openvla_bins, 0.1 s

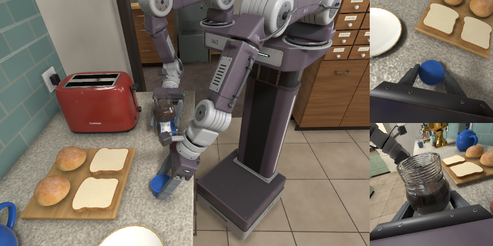R -71 5 797, -9 88 -46, -99 -3 13, 77. L -64 174 643, -49 73 49, -12 -61 79, 64. Camera 551, -6 -79 -61

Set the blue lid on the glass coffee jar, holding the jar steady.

128 128 128 128 128 128 155 129 117 126 128 131 130 125
